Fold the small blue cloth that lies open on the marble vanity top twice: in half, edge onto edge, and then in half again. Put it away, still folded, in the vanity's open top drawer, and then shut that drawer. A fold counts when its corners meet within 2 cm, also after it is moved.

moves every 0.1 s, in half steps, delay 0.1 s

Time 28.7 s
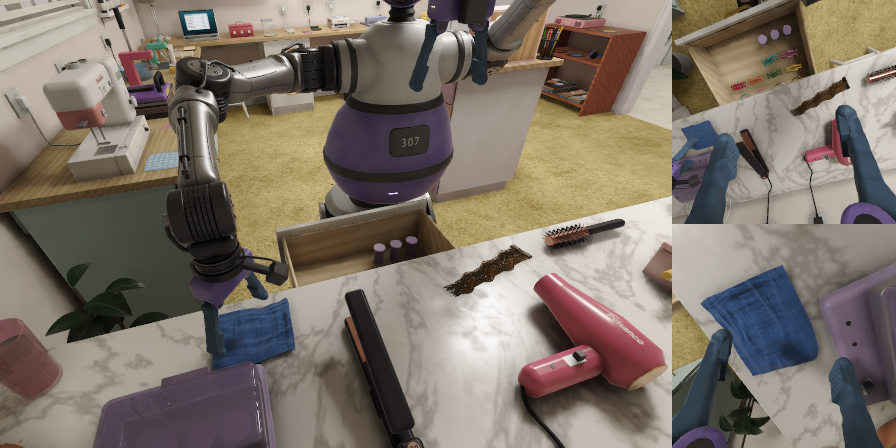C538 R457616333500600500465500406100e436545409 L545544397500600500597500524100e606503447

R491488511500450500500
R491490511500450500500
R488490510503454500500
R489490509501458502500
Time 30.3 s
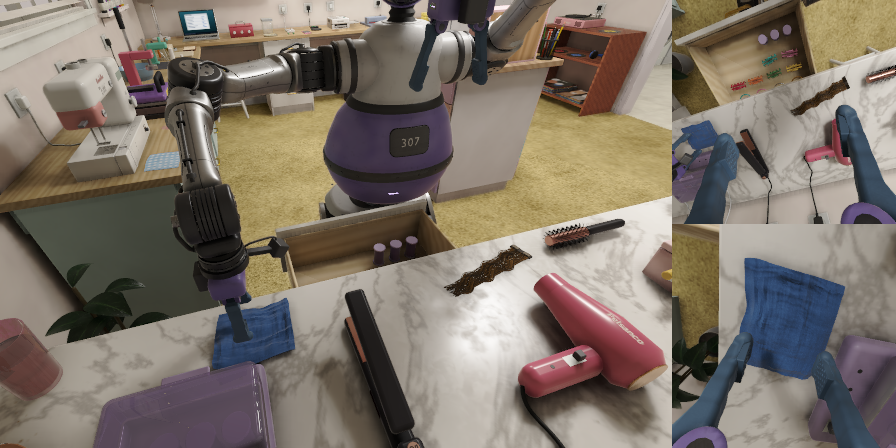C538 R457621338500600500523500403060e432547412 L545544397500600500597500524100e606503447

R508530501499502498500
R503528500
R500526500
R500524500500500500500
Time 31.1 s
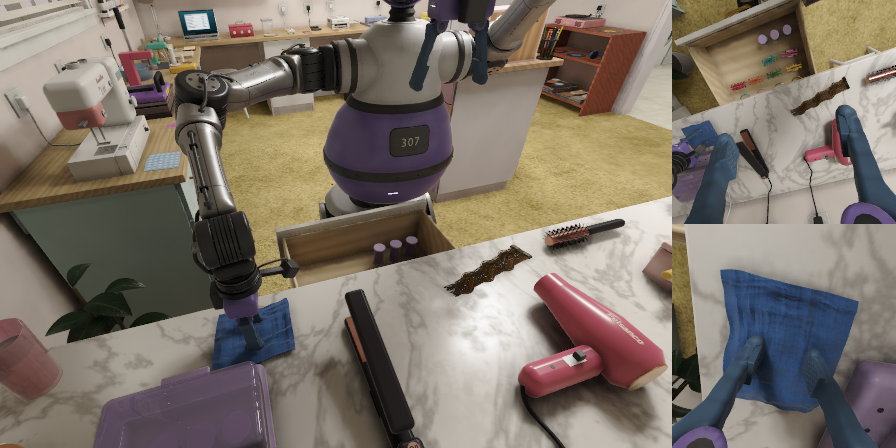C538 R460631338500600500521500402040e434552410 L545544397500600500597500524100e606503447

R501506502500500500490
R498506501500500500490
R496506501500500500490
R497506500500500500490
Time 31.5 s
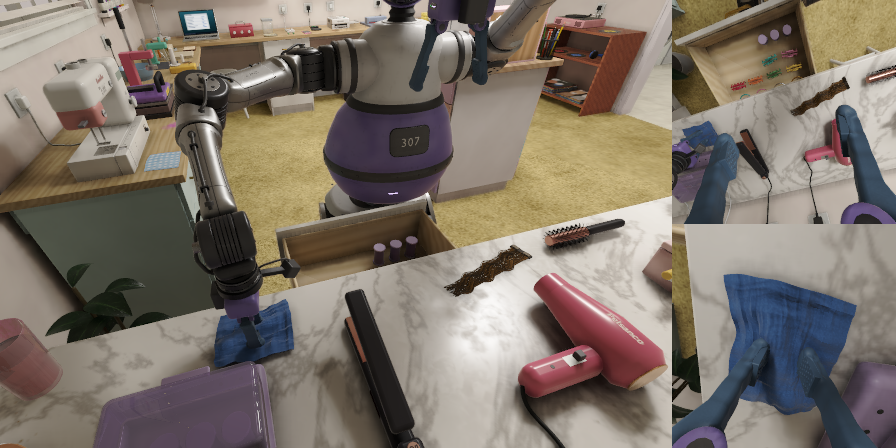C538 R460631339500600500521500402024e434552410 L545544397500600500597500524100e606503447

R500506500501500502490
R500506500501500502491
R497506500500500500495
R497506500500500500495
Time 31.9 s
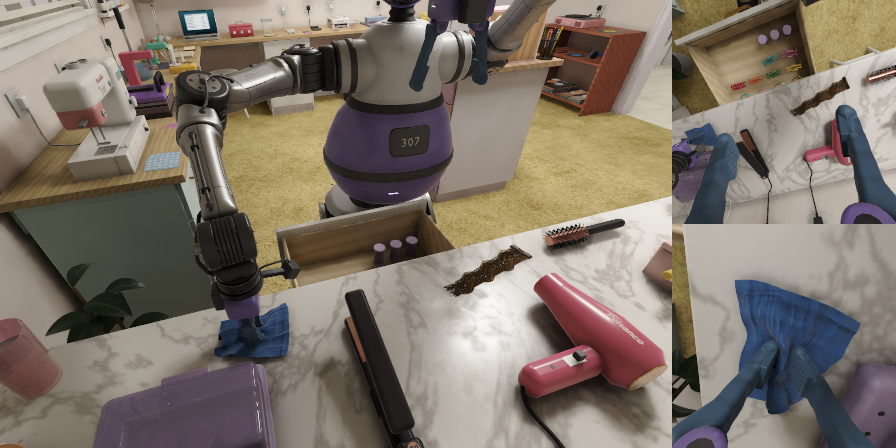C538 R460632338500600500521500402006e434552410 L545544397500600500597500524100e606503447

R498504501
R498506501
R496502501
R496490501
R497476500
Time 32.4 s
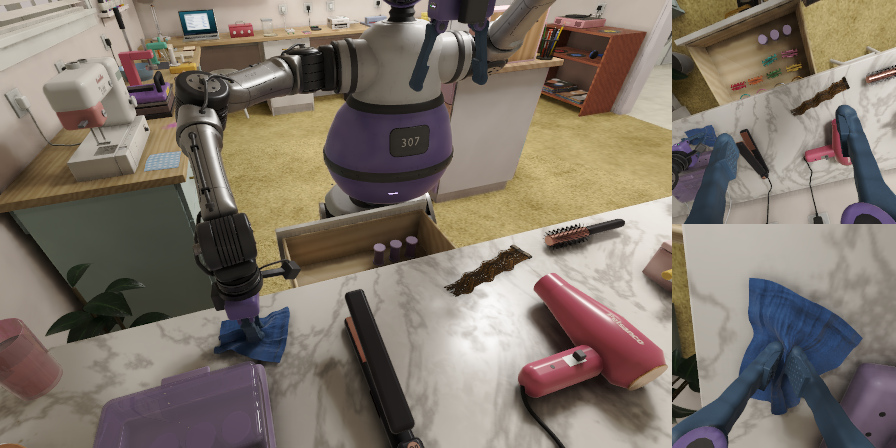C538 R460632339500600500521500402002e434552410 L545544397500600500597500524100e606503447

R499458498e497478503
R500450500e495472507
R500448500e495474507
R500450500
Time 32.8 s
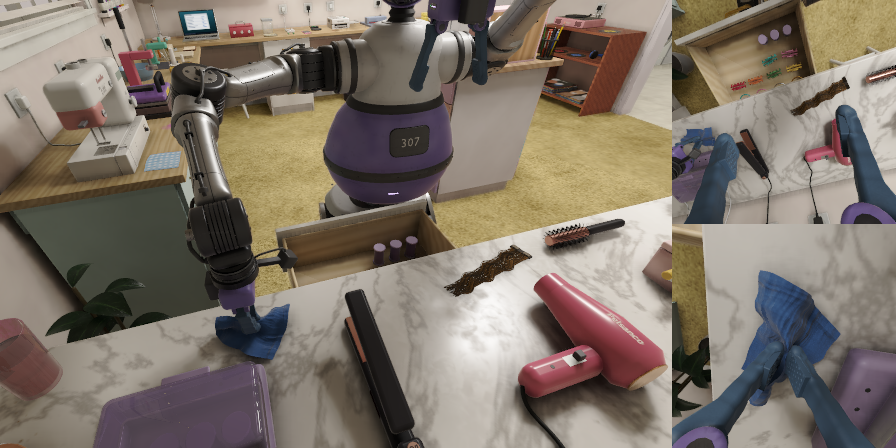C538 R459624338500600500521500402002e433548411 L545544397500600500597500524100e606503447

R500458500
R500470500
R500486500
hold
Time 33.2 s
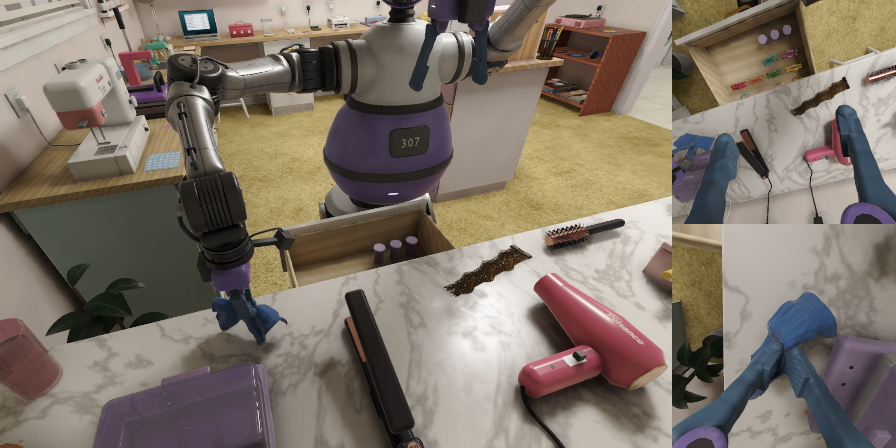C538 R459615339500600500521500402002e432544412 L545544397500600500597500524100e606503447

hold
hold
hold
hold
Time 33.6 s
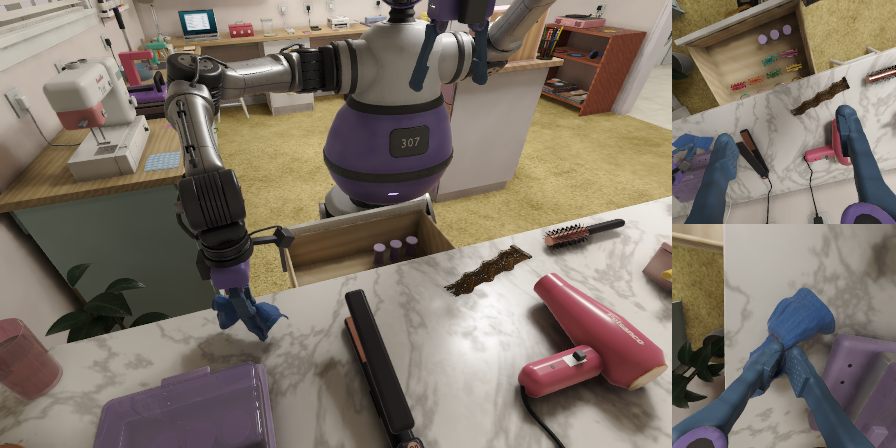C538 R459614338500600500521500402002e432544412 L545544397500600500597500524100e606503447

hold
hold
hold
hold
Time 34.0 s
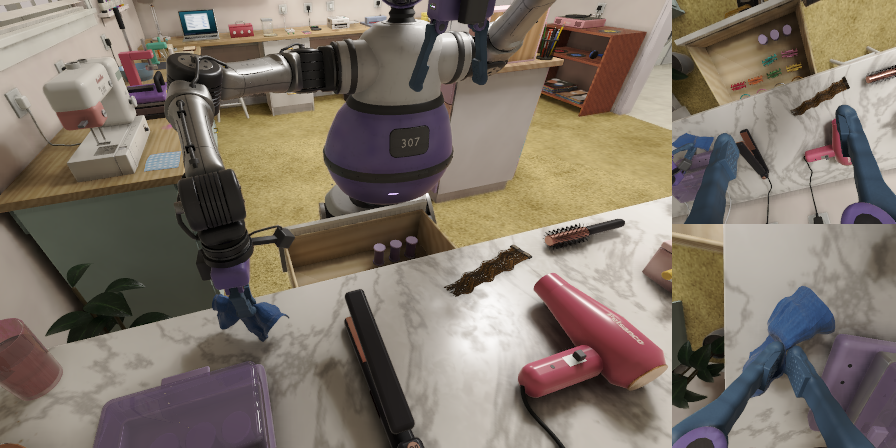C538 R459614338500600500521500402002e432544412 L545544397500600500597500524100e606503447

hold
hold
hold
hold
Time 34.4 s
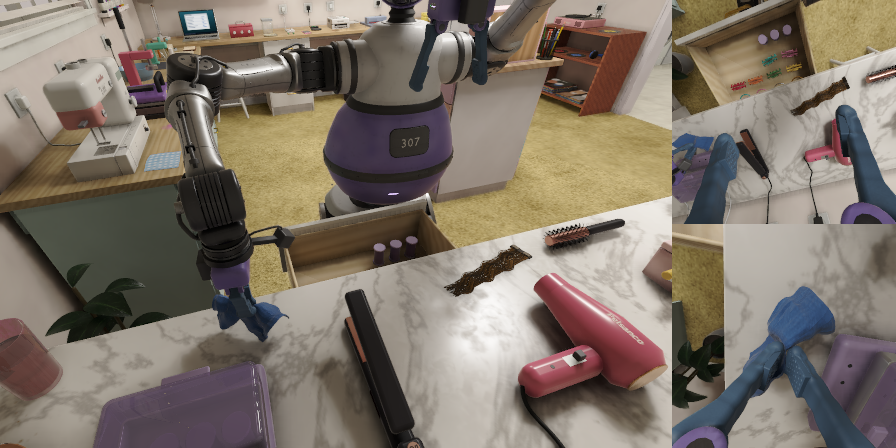C538 R459614338500600500521500402002e432544412 L545544397500600500597500524100e606503447

hold
hold
R497500500496508501500
R493502498491518505500
R487502498486526509500
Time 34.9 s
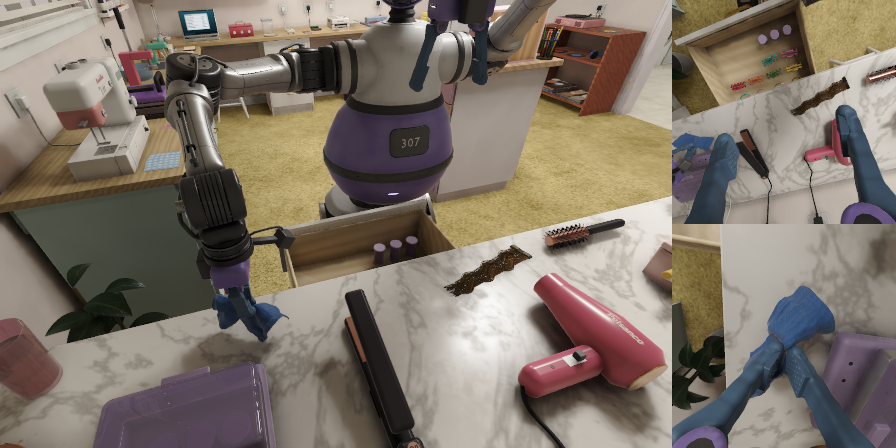C538 R459615338499600498517498401002e431544413 L545544397500600500597500524100e606503447

R485502497481532511500
R483504496479536512500
R483504496479536512500
R483504499479536512500
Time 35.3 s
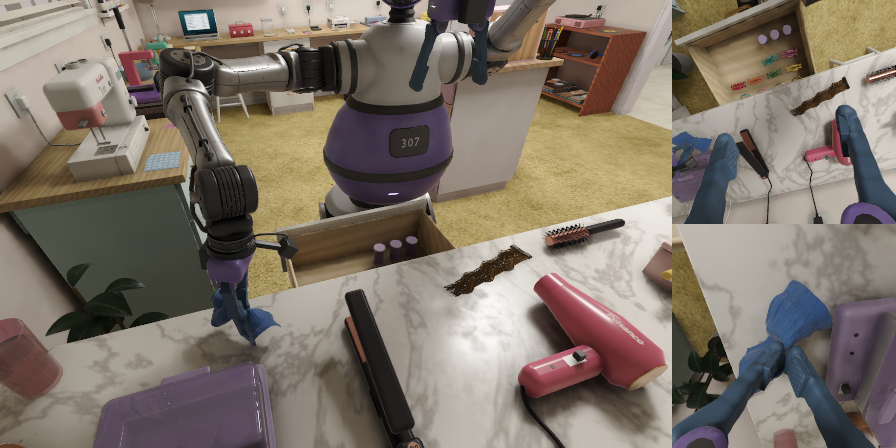C538 R455615338488598486493485401002e428543415 L545544397500600500597500524100e606503447

R482502497479538512500
R482502497479538512500
R482504497479538512500
R482504497479538512500e500512497
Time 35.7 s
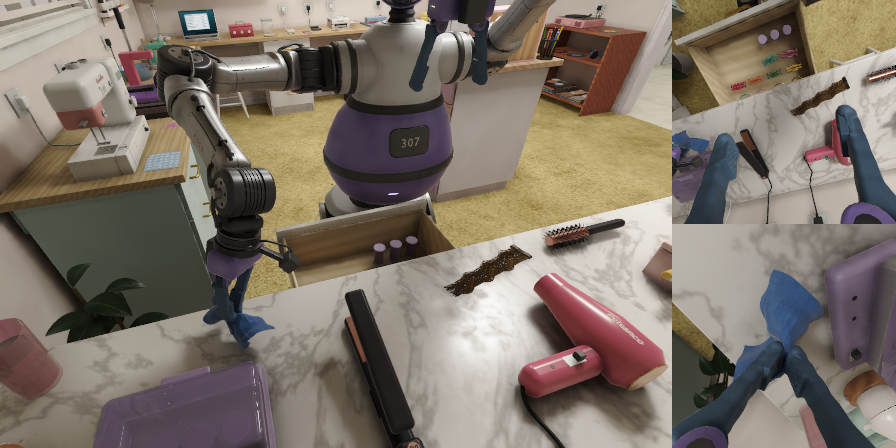C538 R452616337474593476468468411002e427542417 L545544397500600500597500524100e606503447

R483502499479538512500e502522493
R482502500478538514500
R482502500478538514500
R482504500479538512500
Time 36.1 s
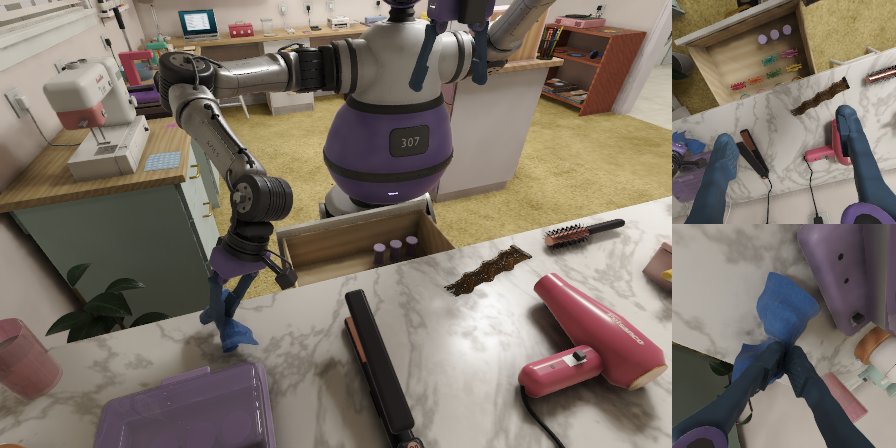C538 R448616337457585471449450430002e427545416 L545544397500600500597500524100e606503447

R483504499479538512500
R483502499479538512500
R484502500479538512500
R487502500479538512500
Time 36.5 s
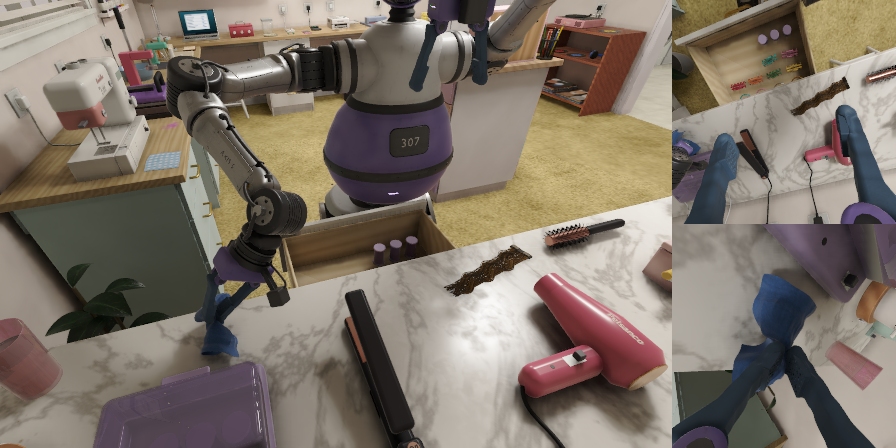C538 R443617337439575473437434459002e433547412 L545544397500600500597500524100e606503447

R491504502479534512500e531504481
R501512504483526514500
R512520508489516515500
R526528512495506512500
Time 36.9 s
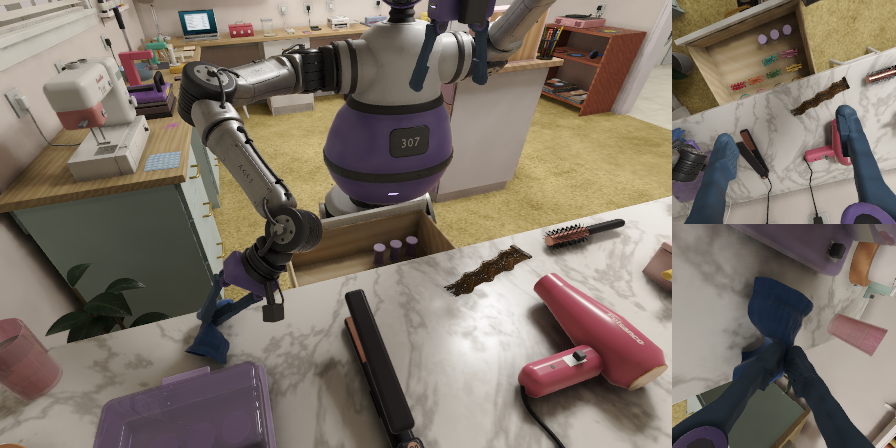C538 R443619337428566478437425480002e438548408 L545544397500600500597500524100e606503447

R539532512496502508500
R544530512500500500500
R546524514502500493500
R543520514502500490500
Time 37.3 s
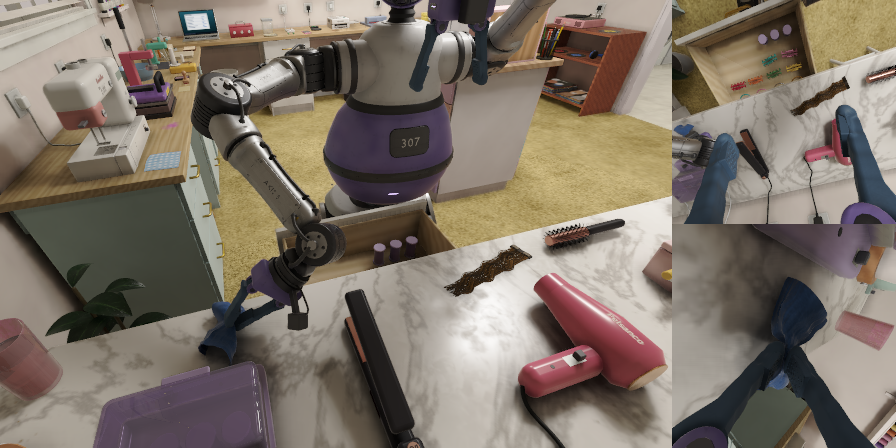C538 R451625340425563478440422482002e445552405 L545544397500600500597500524100e606503447

R539518512502500490500
R535514510
R528510508502500499511
R517502504
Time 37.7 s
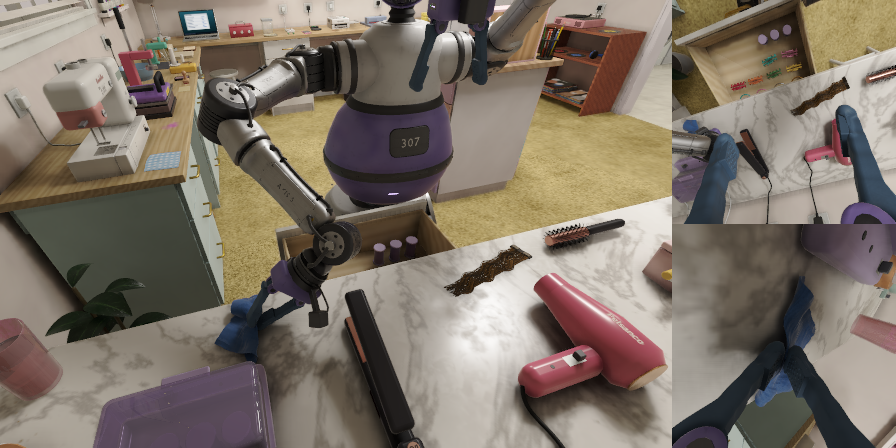C538 R459629343429567479436426481002e447554404 L545544397500600500597500524100e606503447

R506496500500500500520
R503494500
R507500502e504492499
R510498502
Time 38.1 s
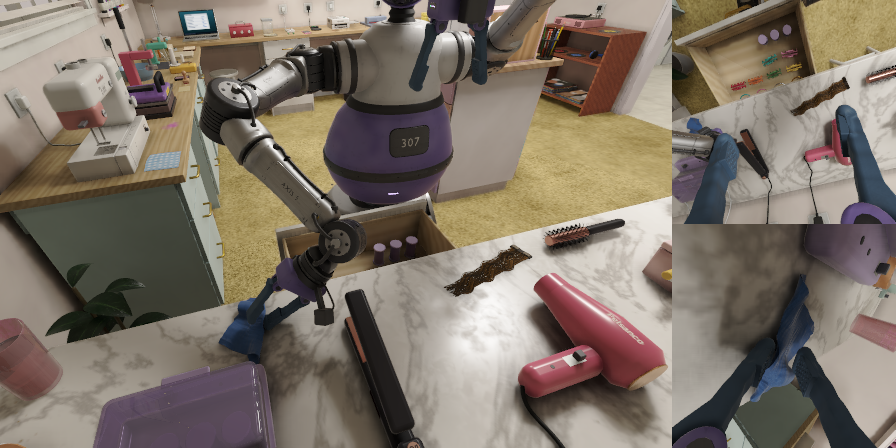C538 R461628343428567479436425481021e448554403 L545544397500600500597500524100e606503447

R514496504500500497512
R515480506
R518468506502498499512
R506460500504492499500
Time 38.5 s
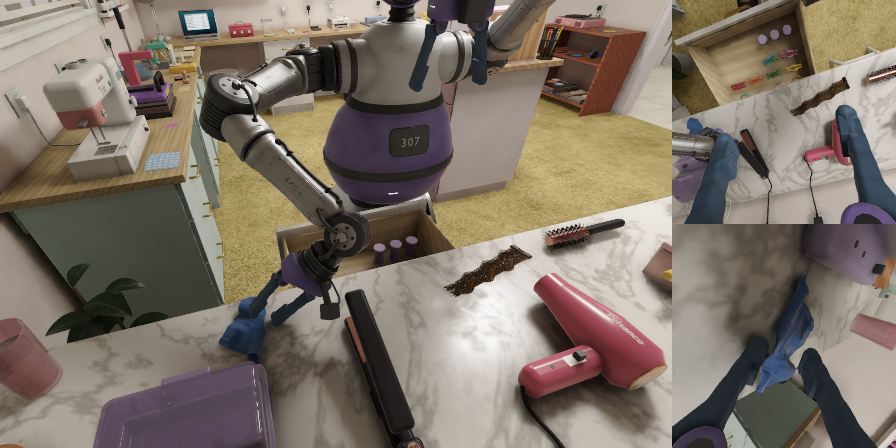C538 R464625344429567479435426481038e449552403 L545544397500600500597500524100e606503447

R496466498509482495507
R492480496516470491500
R493490495522462489507
R493494495524458488500e455480525
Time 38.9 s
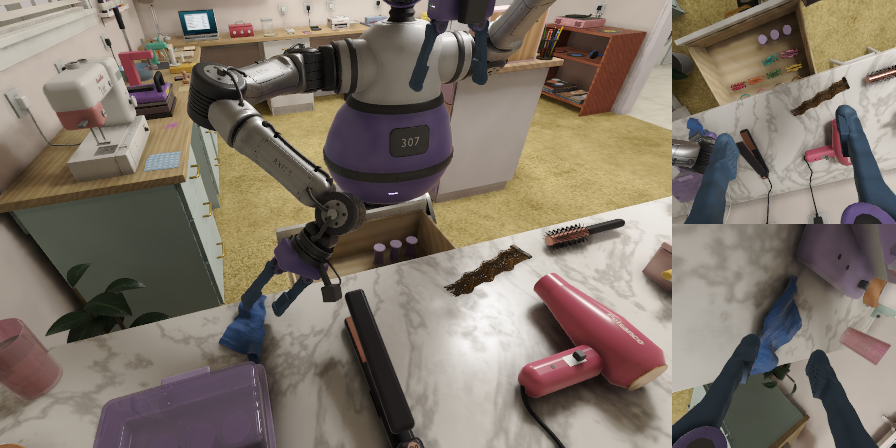C538 R463619343437573474437432463055e444548406 L545544397500600500597500524100e606503447

R490494495524456485506
R488492495525456487500
R488492495524456488507
R488492495524456488500
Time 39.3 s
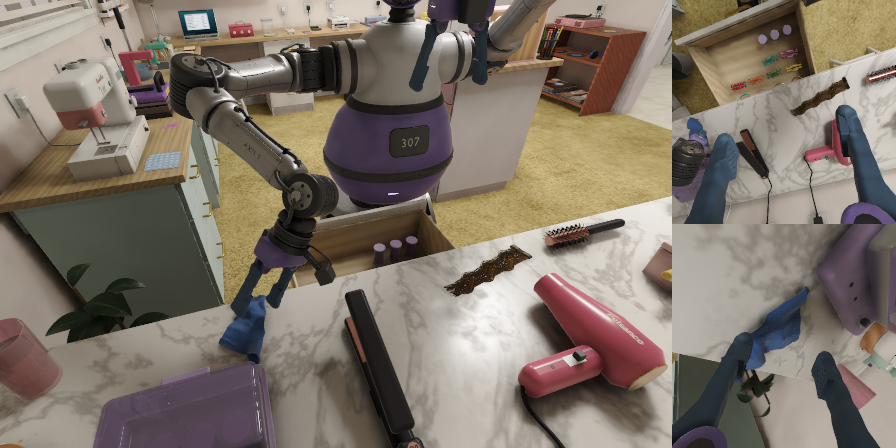C538 R461617342454584470448447432068e434545411 L545544397500600500597500524100e606503447

R486490496525456487507
R486490496524456485500
R486492496524456485507
R487492498524456488500e486496512
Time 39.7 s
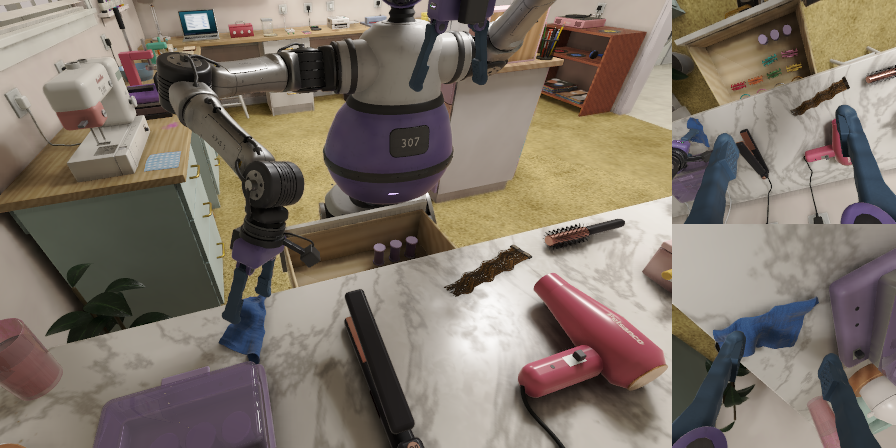C538 R458615341473593474470466411082e426545417 L545544397500600500597500524100e606503447

R487492498524456488507
R487490498524454488500
R485492497525456487506
R486492499524458488500
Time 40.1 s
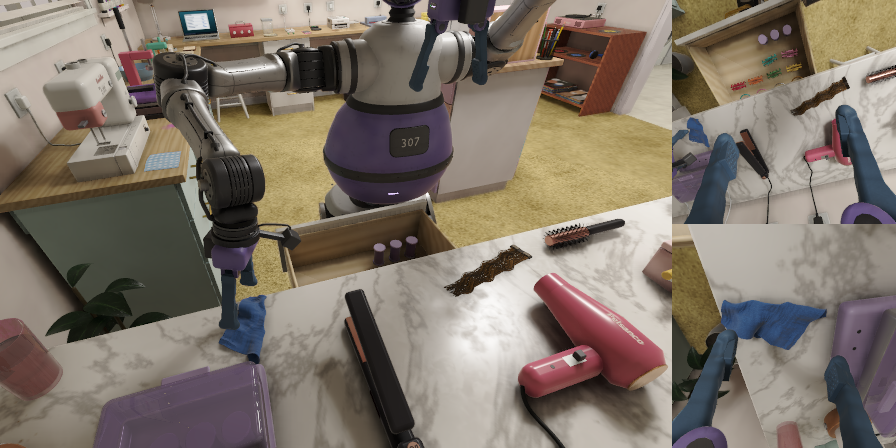C538 R455613341490598486500485401095e424545418 L545544397500600500597500524100e606503447

R489490499521460488503
R492492499516468491500
R493496498512478495500
R496498498506490498500
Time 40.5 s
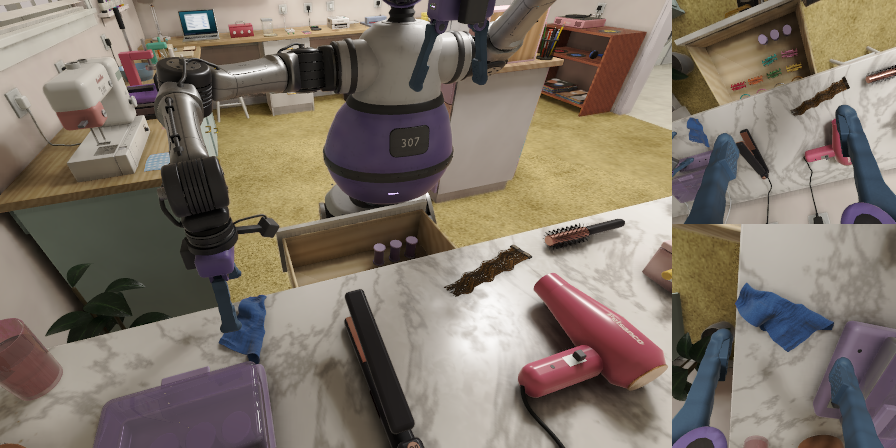C538 R453611341500600499526499403100e426546416 L545544397500600500597500524100e606503447

hold
hold
R500506500500508500490
R503514500500518500471
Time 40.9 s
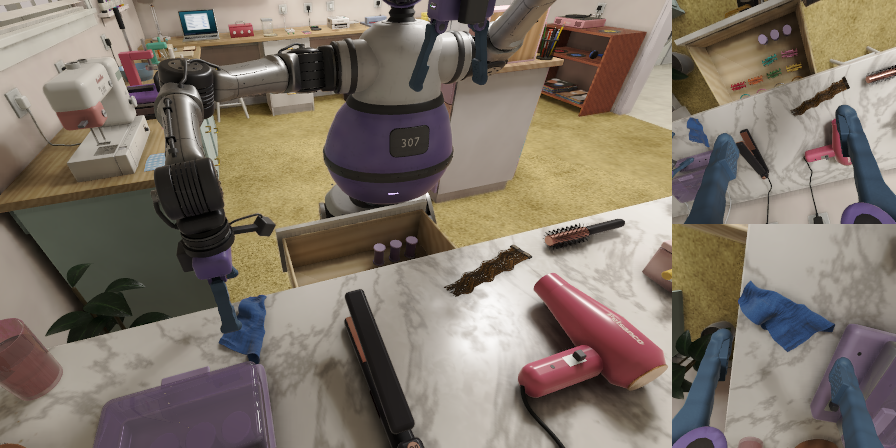C538 R453611340500600500528500404100e427547416 L545544397500600500597500524100e606503447

R504522499500530500500
R507526499500538500460e506502495
R507530499500542500476
R506528500498544501479
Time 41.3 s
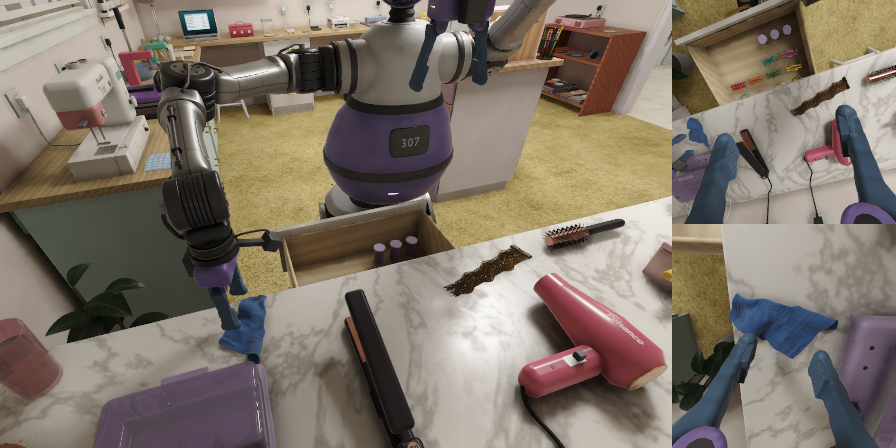C538 R454616340501600501504501400051e427548415 L545544397500600500597500524100e606503447

R504526499500540500500
R503522500500534500496
R504522499500522500500
R502524499500510500500
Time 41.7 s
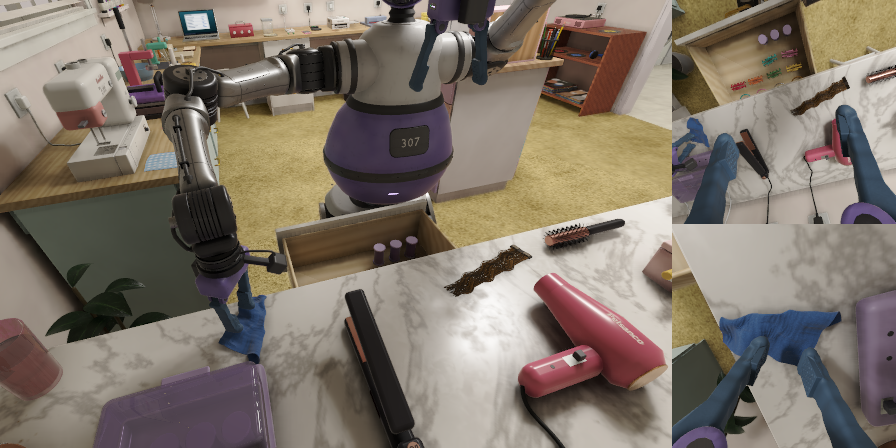C538 R455622340500600500476500403032e428550414 L545544397500600500597500524100e606503447

R500528500
R500530500
R502530499
R503526500500496500500
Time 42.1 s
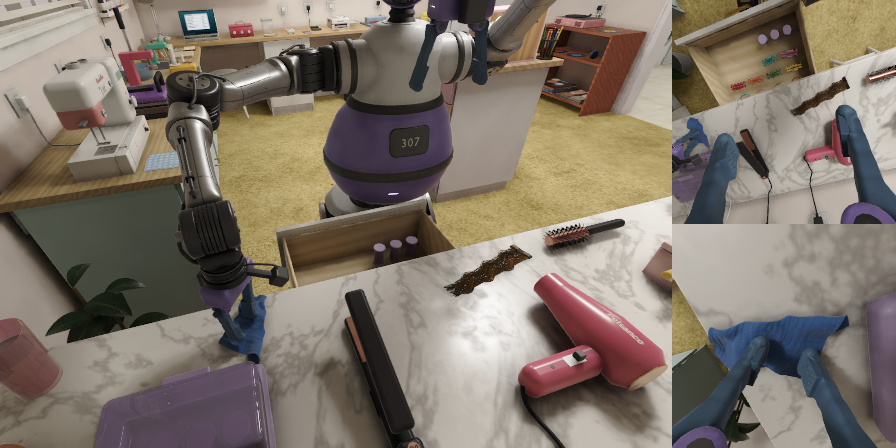C538 R455628340500600500473500404032e429552413 L545544397500600500597500524100e606503447

R506514498500484500500e507500496
R508504494500472500500e510498494
R512502492500468500500e512500492
R512502492500466500500
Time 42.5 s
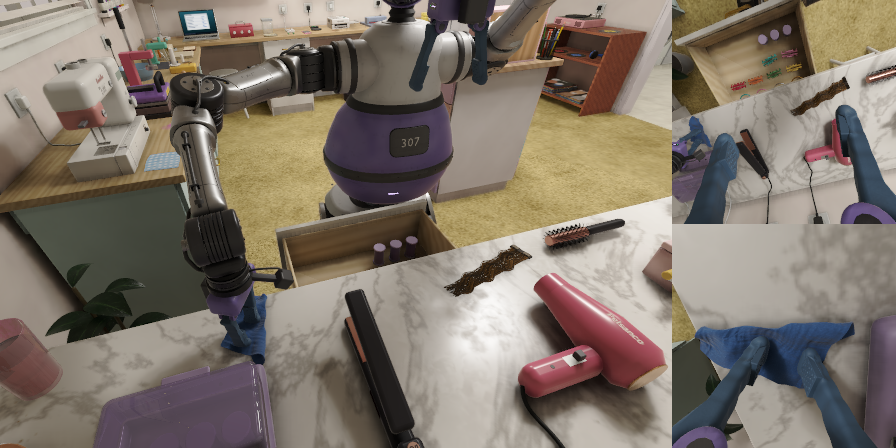C538 R457631339500600500490500400032e432553412 L545544397500600500597500524100e606503447

R512502492500464500500
R512502492500466500500
R512502492500466500500
R514502491500466500500
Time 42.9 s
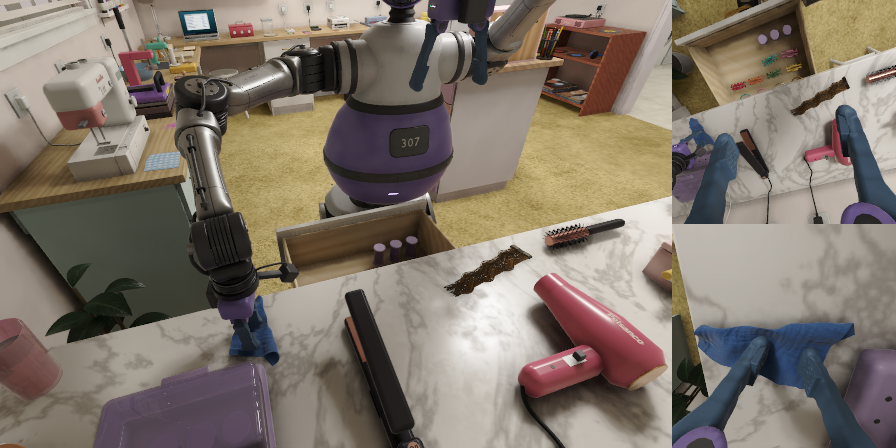C538 R459631338500600500514500401032e433554411 L545544397500600500597500524100e606503447

R514502491500466500500
R512502492500466500500
R512502492500466500500
R512502492500468500500e512498492
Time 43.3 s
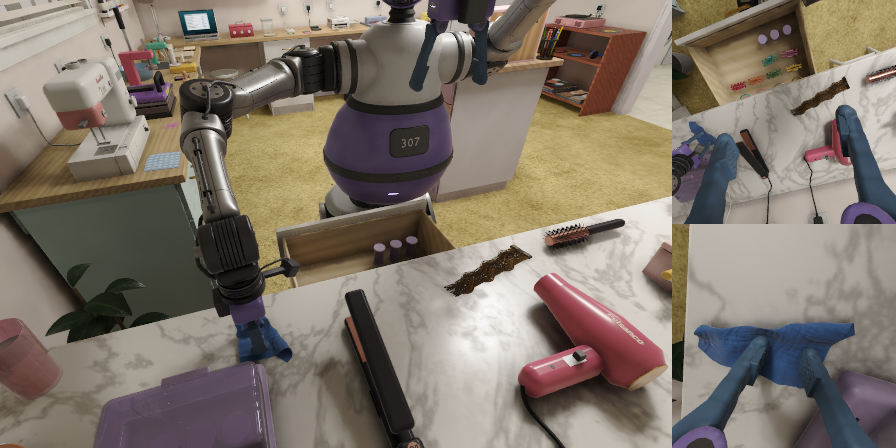C538 R462631336500600501539500408032e436555409 L545544397500600500597500524100e606503447

R507502496500480500500
hold
hold
hold
R507492502500500500500
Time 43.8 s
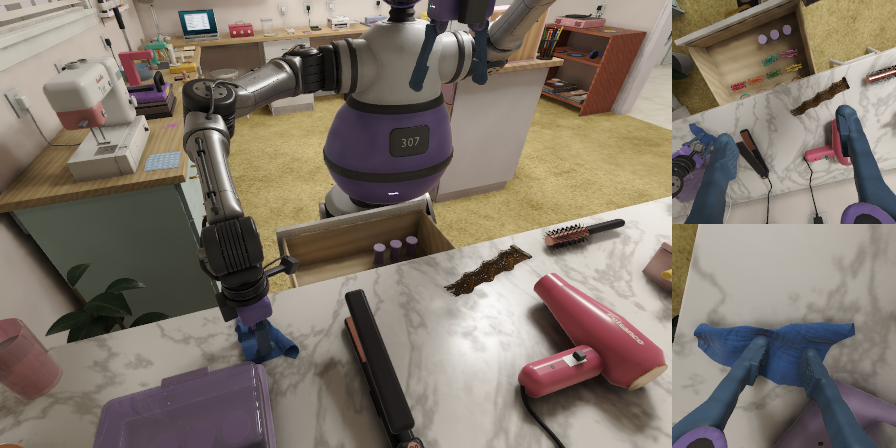C538 R463631335500600501550500413032e438555408 L545544397500600500597500524100e606503447

R514482504
R514468501500504500500
R507460499500510500506
R503470497500524500500
